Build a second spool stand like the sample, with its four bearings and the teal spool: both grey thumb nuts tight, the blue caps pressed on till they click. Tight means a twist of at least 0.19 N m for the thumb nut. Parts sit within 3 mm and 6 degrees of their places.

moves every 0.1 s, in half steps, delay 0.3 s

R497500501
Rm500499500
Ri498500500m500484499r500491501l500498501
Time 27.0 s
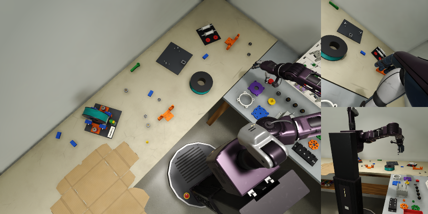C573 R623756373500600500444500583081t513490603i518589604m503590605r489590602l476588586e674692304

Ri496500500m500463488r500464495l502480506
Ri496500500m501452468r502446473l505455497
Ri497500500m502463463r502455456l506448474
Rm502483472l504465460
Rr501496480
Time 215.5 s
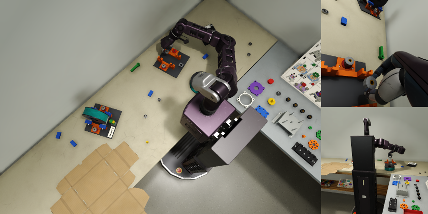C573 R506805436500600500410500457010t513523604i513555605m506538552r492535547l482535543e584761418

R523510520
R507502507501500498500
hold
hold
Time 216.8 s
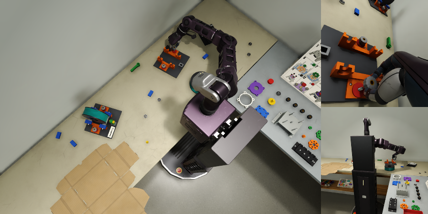C573 R519813448501600500413501451010t513523604i513555605m506538552r492535547l482535543e586761418

R501508498
R501510498
R499510497
R499510497
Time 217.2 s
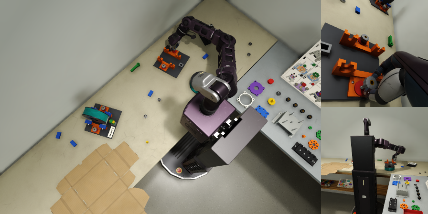C573 R519815448502600499413501451010t513523604i513555605m506538552r492535547l482535543e584760419

R499510497
R499510497
R499506497
R499498497
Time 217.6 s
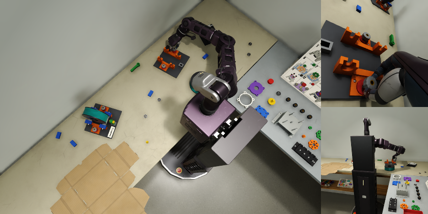C573 R519817448502600499413501451010t513523604i513555605m506538552r492535547l482535543e584761418

hold
hold
hold
hold
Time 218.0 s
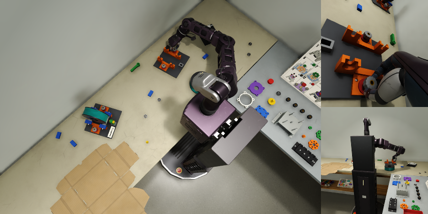C573 R519818448502600499413501451011t513523604i513555605m506538552r492535547l482535543e584761418

hold
Rt501512497i502489497r500501500
R501500498t500505499i500495499
R503500499502500501500t500499500i500501500r500499500
Rt500497500i500503500r500499500
R506500499502500504500t500495500i500504500
R507500500t500489500i500510500m500499504r500500503l500500502
Rt500491500i500511500m500499505r500499503l500499502
Rt500494500i500509500l500498505
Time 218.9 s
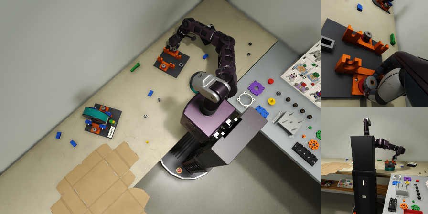C573 R519818448501600499413501451013t512522604i513557605m506538552r492535547l482535543e584761418

Ri500502500m500500505r500500505l500499503
Rm500500505r500500504
Ri500498500l500500501
R503498499r500500502l500500501
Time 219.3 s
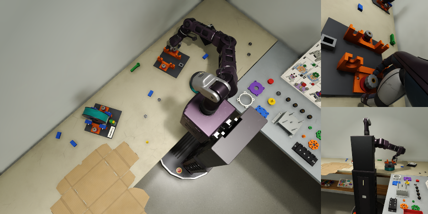C573 R520818449500600500413500451027t512512604i513568605m506537557r492534550l482534545e586761418

R511498502m500500501
R511500509l501500501
R504500519l501500502
R502498523
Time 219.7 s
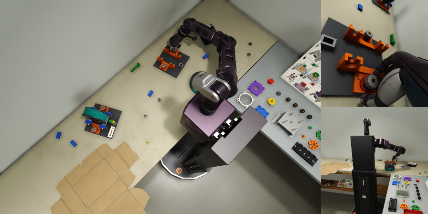C573 R520818449500600500413500451028t512512604i513567605m506536561r492534554l482533548e586761418

R509498523i500497500
R518498517i500496500
R525498509
R527498499i501496500
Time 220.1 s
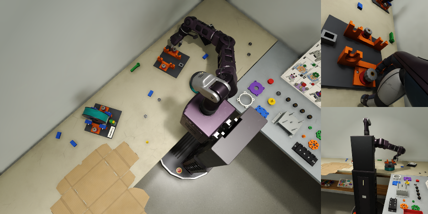C573 R522819452500600500413500450029t512512604i512569605m506536562r492534555l482533549e584761418

R528500487
R521500475i502496501
R512500467
R500500467i502502501
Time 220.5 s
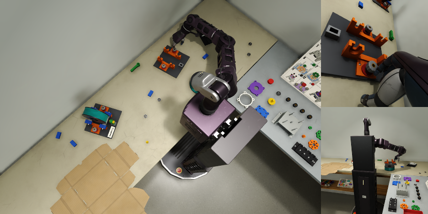C573 R526818455500600500413500451028t512512604i511568605m506536562r492534555l482533550e585761418

R488500471i501505500
R478500478i501506500
R473500487i500507500
R469500496i499508500
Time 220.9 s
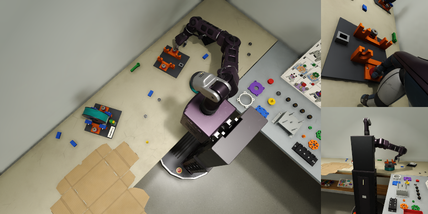C573 R529818450500600500413500451024t512512604i513561606m506536562r492534555l482533550e591760417

R470498509i499508500
R476498518
R486498524i498503500
R498498525i498500500
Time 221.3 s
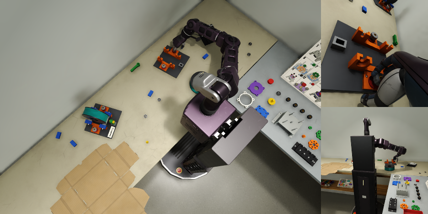C573 R526819447500600500413500450025t512512604i515563605m506536562r492534555l482533550e590761417

R509498523i499497500
R516498515
R523498508i500495500
R527498499
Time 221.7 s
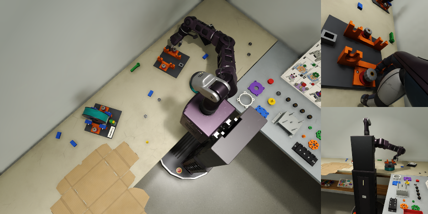C573 R522819452500600500413500450029t512512604i513571605m506536562r492534555l482533550e583762418

R529500488i501494500
R524500478i502493500
R518500466i503495500
R503500463
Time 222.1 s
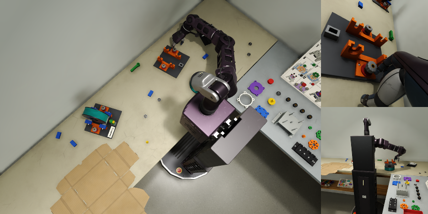C573 R525818455500600500413500451029t512512604i510571605m506536562r492534555l482533550e584761418

R488500468i502503500
R478500476i500505500
R473500487i499507500e491498503
R471500497i499509501
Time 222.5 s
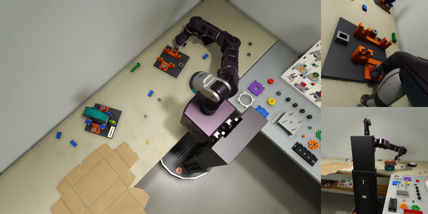C573 R529818451500600500413500451024t512512604i513560605m506536562r492534555l482533550e591761417

R472500510i498510501
R474500521i498509501
R485500526
R498498525i499499500
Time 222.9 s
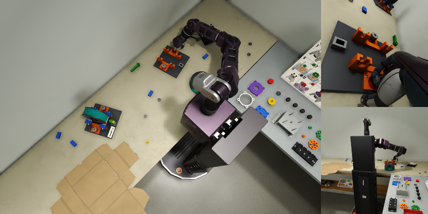C573 R525818447500600500413500450025t512512604i515562605m506536562r492534555l482533550e590761417

R510498521i499496499
R519498515
R523498508i500497500
R527498499i501497500
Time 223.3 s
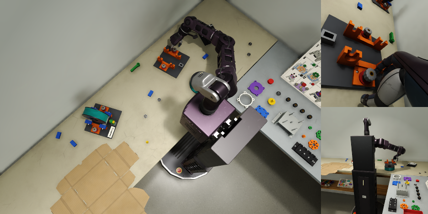C573 R522819452500600500413500450029t512512604i513571606m506536562r492534555l482533550e583762418

R527500489
R524500478i503494500
R515500467
R501500465i502501501
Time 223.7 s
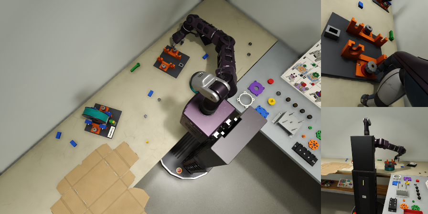C573 R526818455500600500413500451029t512512604i511570605m506536562r492534555l482533550e585761418

R488500468i501504501
R478500476i500506501
R471500486i500508501
R469500496i499509500
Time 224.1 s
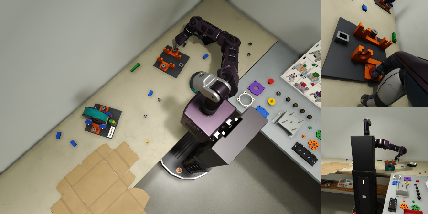C573 R529818451500600500413500451024t512512604i513560605m506536562r492534555l482533550e591760417

R470500509i499509500
R475500512i499507500
R481500504i498503500
R487498494i498499500
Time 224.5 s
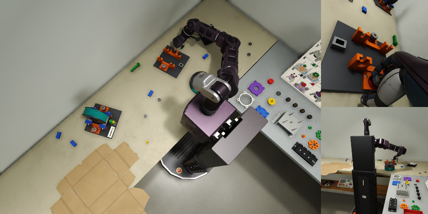C573 R525818447500600500413500450026t512512604i515564606m506536562r492534555l482533550e590761417

Ri499496500
hold
hold
hold
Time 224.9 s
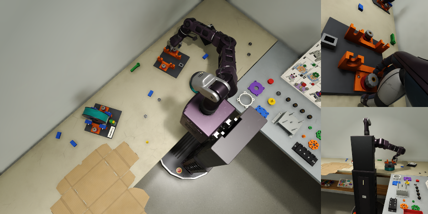C573 R521819449500600500413500450029t512512604i513571606m506536562r492534555l482533550e586762417

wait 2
R504498501
R508498506
R506498513
R501498520
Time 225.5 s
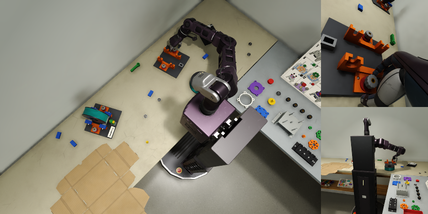C573 R521818448500600500413500451027t512512604i513567606m506536562r492534555l482533550e586762417

R506498523
R513498520
R521498512i500497499
R527498503i500496499
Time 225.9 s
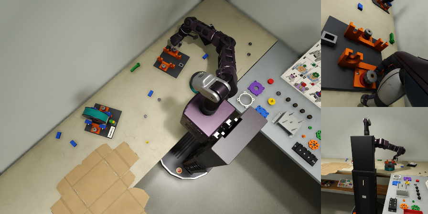C573 R522818451500600500413500451028t512512604i513568606m506536562r492534555l482533550e584762418

R529500493
R525498483i502494500
R519500472
R506500466i502500501e528494494
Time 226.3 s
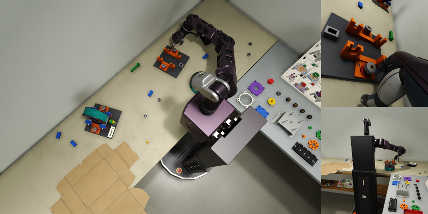C573 R525818455500600500413500451029t512512604i511570605m506536562r492534555l482533550e584762418

R494500465i501503501e522492495
R483500472i501506501
R476500482i500507500
R469500492i500509500
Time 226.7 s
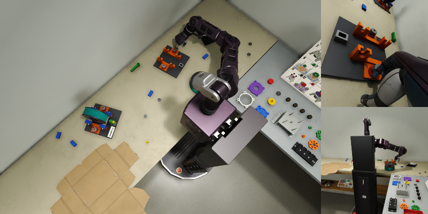C573 R529818452500600500413500451024t512512604i512561604m506536562r492534555l482533550e591761417

R469500503i499509500
R474498514i498508500
R483500522i498504500
R493500524i499500500
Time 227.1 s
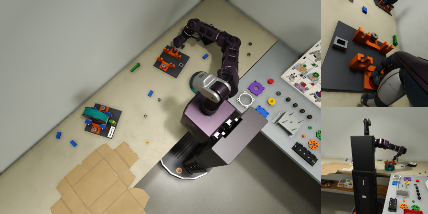C573 R526818447500600500413500450025t512512604i515563605m506536562r492534555l482533550e590761417

R505498522i499497500
R514496519i500496500
R520498513
R526500505i501496500
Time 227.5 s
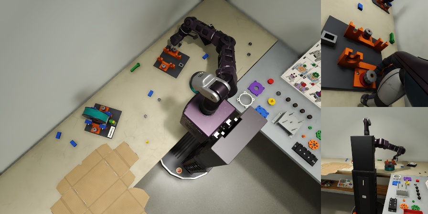C573 R522818451500600500413500450029t512512604i513571605m506536562r492534555l482533550e584762418

R529500493
R525498483i501496500
R519498472i502496501
R507498464i502499501
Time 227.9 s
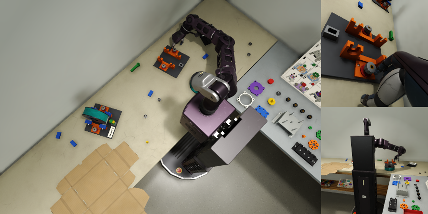C573 R525818455500600500413500451028t512512604i512569605m506536562r492534555l482533550e584761418

R494500465i502503501
R483500472i501505501
R474500481i500507500
R469500492i499509500
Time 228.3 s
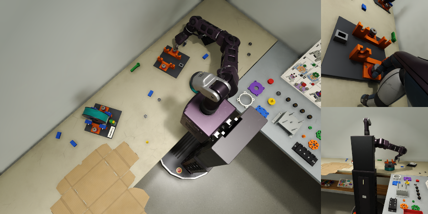C573 R529818451500600500413500451024t512512604i513561605m506536562r492534555l482533550e591760417

R469500503i499509500
R473500516i499509500
R482500524i498504500
R493498524i499499500
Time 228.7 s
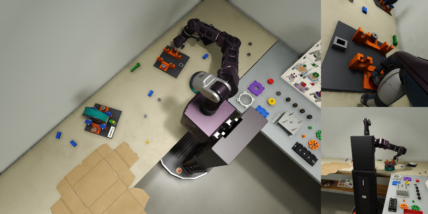C573 R526818447500600500413500450025t512512604i515562605m506536562r492534555l482533550e590761417

R503496521i499497500
R512498518i499496500
R521498512i500497500
R526498505i500497500
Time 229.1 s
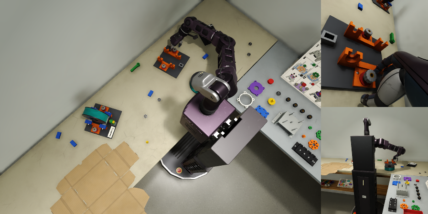C573 R522818452500600500413500450029t512512604i513571606m506536562r492534555l482533550e584762418

R528500494i501496500
R524500482
R519500472
R510498463i502499500
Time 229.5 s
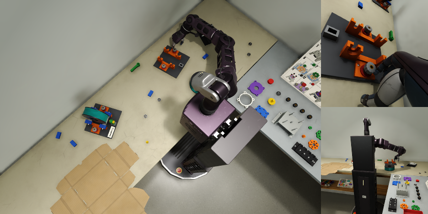C573 R525818455500600500413500451028t512512604i512569605m506536562r492534555l482533550e584761418

R494498465i502503500
R484500470i501506500e507496500
R474502481i500508500
R469500492i499510501
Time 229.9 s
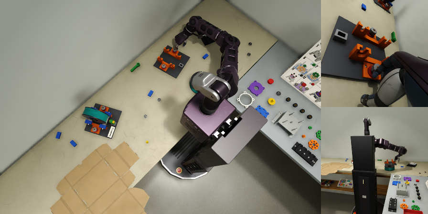C573 R529818451500600500413500451024t512512604i512561605m506536562r492534555l482533550e591761417

R466500504i499512501
R468500515i499512501
R479500525
R493500524i498499500
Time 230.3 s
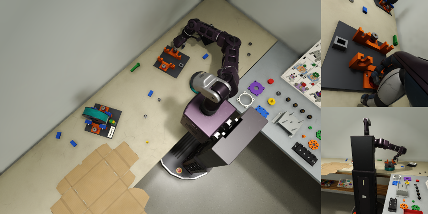C573 R526818447500600500413500450024t512512604i515561604m506536562r492534555l482533550e591761417

R505498522i498496500
R514498519i499495500
R519496510
R524498504
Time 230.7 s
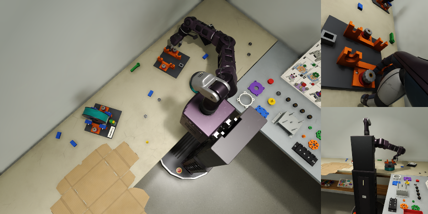C573 R522818451500600500413500450030t512512604i514572605m506536562r492534555l482533550e584762418

R526500493
R524498485i500498500
R518498473i502497500
R510498463i502497500
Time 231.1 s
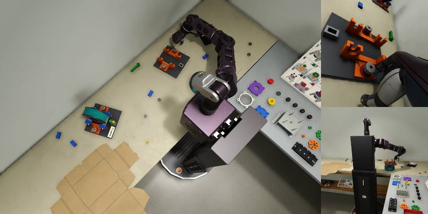C573 R525818455500600500413500451028t512512604i512568605m506536562r492534555l482533550e584761418

R498500460i502501500
R484500466i502506500
R474502478500498500500i501509501
R468502491i500513501
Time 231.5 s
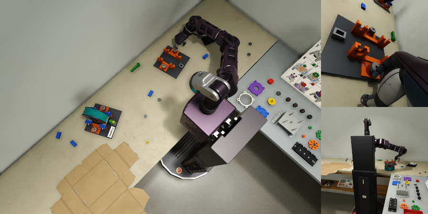C573 R529818452500600500413500451024t512512604i512561605m506536562r492534555l482533550e591760417

R465500503i499517502
R465502510i499521502
R467502507i498523502
R473504501i497524501
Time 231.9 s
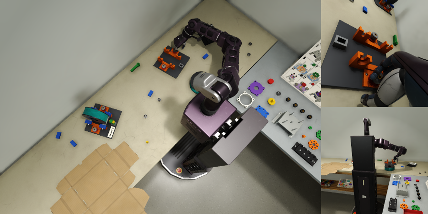C573 R527818448500600500413500451021t512512604i515554603m506536562r492534555l482533550e591761417

R481504500i496522499
R494502498i497502499
Ri499491500
Ri500488501
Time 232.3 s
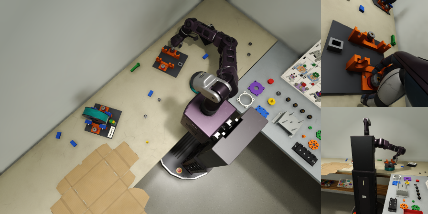C573 R521818448500600500413500450030t512512604i515573606m506536562r492534555l482533550e586762417

hold
Ri500496500
R497498498t500503500i501500500
R492498497t500504500i500501500
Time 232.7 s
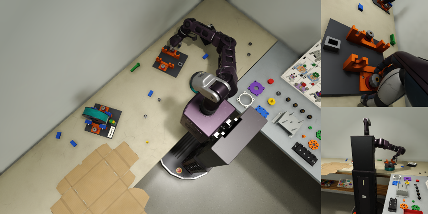C573 R521818449500600500413500450029t512512604i512571605m506536562r492534555l482533550e586762417

R485498497i500501500
R479500498t500500501i500498500
R478500497t500504500i500493500
R486498496t500502500i500496500
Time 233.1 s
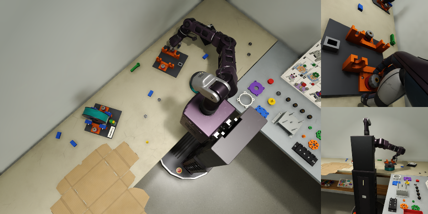C573 R520818449500600500413500450027t512513604i513569605m506536562r492534555l482533550e585762417

Ri500495500
Rt500503500i500497500
Rt501508499i501491499m500500499r500500499l500500499
Rt500502500i500497500m499500500r500500501l500499500
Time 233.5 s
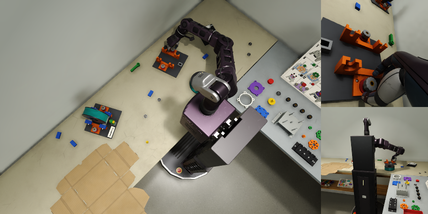C573 R516819448500600500413500450023t513516605i513566605m506536562r492534555l482533550e582763418

Rt500503500i500496500
Rt499498500i499497500m500500501r500500501l500500501
Ri500496500
Rt500498500i500495500
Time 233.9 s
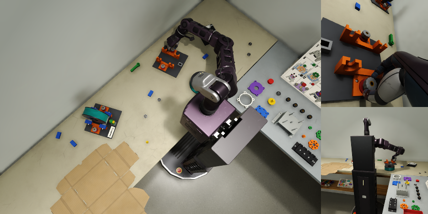C573 R516818448500600500413500450014t513521604i513558605m506536561r492534555l482533549e582763418

Ri500496500
Rt500503500i500497499r500500499
Rt501509498i501492497m500500498r500500498l500500498
Rt501515497i502487496m500500497r500500497
Rt501512497i502489497l501500498
Ri502488497m500500497r500500498l501500498
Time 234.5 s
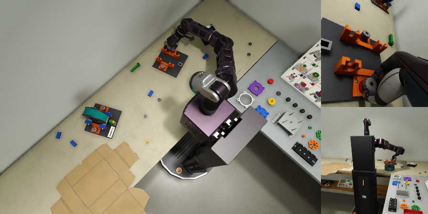C573 R516818448500600500413500450013t513520604i513555605m506536562r492534556l482533550e582763418

Rt500511497m500500497r500500498
Ri502487496r500500498l500500498
Rm500500497r500500498l500500498
Rt501512497r500500498
Ri502486496m500500497r500500498l500500498
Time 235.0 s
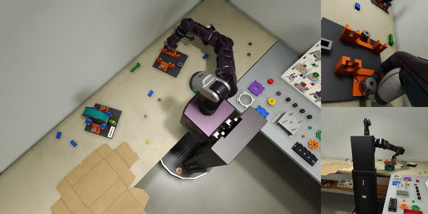C573 R516818448500600500413500450011t513522604i513555605m506537558r492534552l483533547e582763418

Rt501513497r500500498
Ri502486495m500501498l500501498
hold
Rr500501499
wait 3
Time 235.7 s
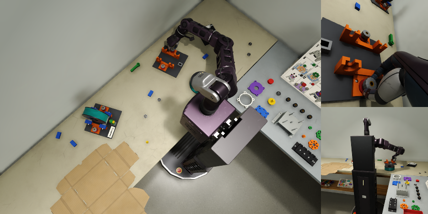C573 R516818448500600500413500450011t513522604i513554605m506538553r492534548l482534543e582763418

Rt500513496r499501499l500501499
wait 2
Rt500508498i501492498m500500501r500499501l500499501
Rt500496500i500504500m500500502r501499502l500499502
Rt499495500i502505500r501499503
Rt494497500i506503500m500500502l501500502
Rt488501500i511498500m500500502r500500502
Rt486505500i513494500m500500502r500500502l501500502
Rt490507500i509493500m500500502
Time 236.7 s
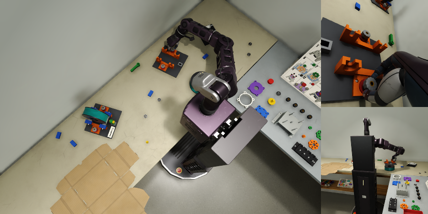C573 R516818448500600500413500450016t513519604i514558605m506537555r492534549l482534544e582763418

Rt499510500i501491499
Rt508514499i494487496r500500501
Rt512516498i491484495m500500501
Rt513510499i493488496l500499501
